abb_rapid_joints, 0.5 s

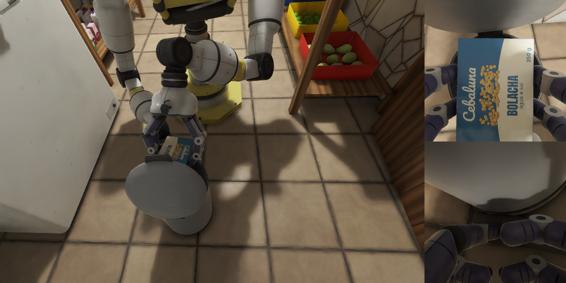R joints 3 12 -15 105 13 -59 117, 667 -242 37, 53 22 -82, -9 -95 -31, 0, tips 0 0 234, 29 18 173, -29 18 173, -29 -18 173. L joints 54 -14 -52 91 7 -97 127, 768 -246 454, 55 -24 -80, -38 -93 1, 102, tips 29 63 234, 29 -64 235, -29 -63 235, -29 64 234. Torso joints 200. Camera 1180 -184 1072, -57 10 -82, 25 97 -5
T_ROB_R: MoveAbsJ [2.8,11.7,-14.8,104.9,12.8,-59.4,116.7], vmax, fine, tool0;
T_ROB_R: g_MoveTo 0.0;
T_ROB_R: Set_thumb [0.2,0.3,234.4];
T_ROB_R: Set_index [29.5,18.0,173.3];
T_ROB_R: Set_middle [-29.5,18.3,173.0];
T_ROB_R: Set_ring [-29.5,-18.2,173.3];
T_ROB_L: MoveAbsJ [54.1,-14.2,-52.2,91.0,6.9,-96.8,127.3], vmax, fine, tool0;
T_ROB_L: g_MoveTo 101.5;
T_ROB_L: Set_thumb [29.4,63.5,234.3];
T_ROB_L: Set_index [29.5,-63.6,234.7];
T_ROB_L: Set_middle [-29.5,-63.2,234.6];
T_ROB_L: Set_ring [-29.5,64.0,234.4];
Set_torso [199.8];

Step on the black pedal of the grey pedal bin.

T_ROB_R: MoveAbsJ [2.9,11.5,-15.0,103.3,12.7,-58.3,116.5], vmax, fine, tool0;
T_ROB_R: Set_thumb [0.1,-5.2,237.4];
T_ROB_R: Set_index [29.5,18.3,173.3];
T_ROB_R: Set_middle [-29.5,18.6,172.9];
T_ROB_R: Set_ring [-29.5,-18.2,173.4];
T_ROB_L: MoveAbsJ [55.9,-14.2,-53.8,79.0,9.6,-85.3,127.3], vmax, fine, tool0;
T_ROB_L: g_MoveTo 87.0;
T_ROB_L: Set_thumb [29.4,44.8,231.7];
T_ROB_L: Set_index [29.5,-36.0,230.6];
T_ROB_L: Set_middle [-29.5,-36.5,230.6];
T_ROB_L: Set_ring [-29.5,36.2,229.8];
Set_torso [198.9];
